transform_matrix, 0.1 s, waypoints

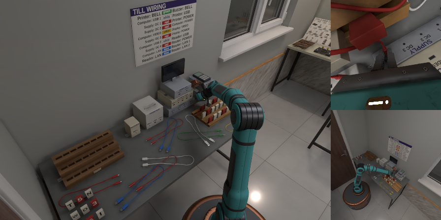R 805 -144 836, 44 45 -78, -27 89 36, 11. Camera -261 519 1807, 71 -29 -64, -38 -93 0
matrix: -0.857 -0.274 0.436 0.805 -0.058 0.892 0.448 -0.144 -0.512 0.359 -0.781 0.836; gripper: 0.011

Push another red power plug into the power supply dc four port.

matrix: -0.853 -0.275 0.443 0.805 -0.053 0.892 0.450 -0.144 -0.519 0.360 -0.776 0.836; gripper: 0.026
